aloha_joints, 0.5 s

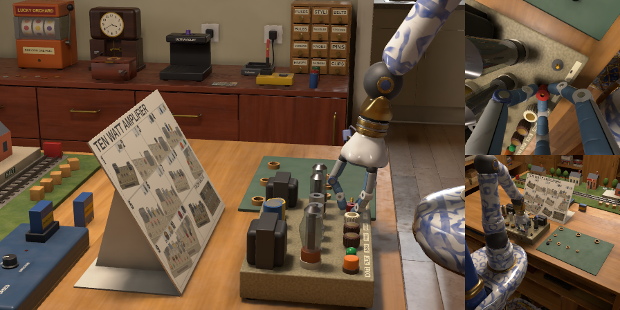R joints -50 5 -37 145 8 21 -169, 353 75 77, 18 4 -98, -98 8 -17, 18, tips 0 -17 147, 17 9 147, -13 8 148. Torso joints 510. Base. Camera 341 1435 594, 17 -94 -30, -98 -18 0
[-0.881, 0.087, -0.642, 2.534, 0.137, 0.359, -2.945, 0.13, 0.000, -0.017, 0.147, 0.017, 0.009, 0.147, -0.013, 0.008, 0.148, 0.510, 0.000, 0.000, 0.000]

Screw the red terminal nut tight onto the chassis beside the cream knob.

[-0.988, 0.097, -0.755, 2.532, 0.180, 0.366, -1.928, 0.00, 0.000, -0.004, 0.140, 0.000, 0.000, 0.138, 0.002, -0.002, 0.137, 0.510, 0.000, 0.000, 0.000]
